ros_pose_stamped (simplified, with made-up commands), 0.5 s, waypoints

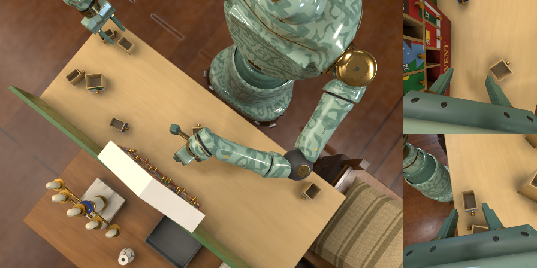R 379 -460 80, 0 57 -82, 100 0 0, 52. L 554 0 152, 21 -22 -95, -96 16 -25, 70. Base. Camera 569 84 1335, -8 -6 -100, -62 79 0
right_pose: {position: {x: 0.3790, y: -0.4600, z: 0.0800}, orientation: {x: -0.675, y: -0.676, z: -0.211, w: 0.208}}
right_gripper: {position: 0.0518}
left_pose: {position: {x: 0.5537, y: 0.0005, z: 0.1520}, orientation: {x: -0.631, y: 0.761, z: -0.154, w: 0.012}}
left_gripper: {position: 0.0702}
base: {forward: 0.0000, left: 0.0000, turn_left: 0.000}

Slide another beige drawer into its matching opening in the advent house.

right_pose: {position: {x: 0.3790, y: -0.4601, z: 0.0799}, orientation: {x: -0.675, y: -0.676, z: -0.211, w: 0.208}}
left_pose: {position: {x: 0.5356, y: -0.0037, z: 0.1447}, orientation: {x: -0.380, y: 0.922, z: -0.067, w: 0.002}}
base: {forward: -0.0001, left: 0.0000, turn_left: 0.000}
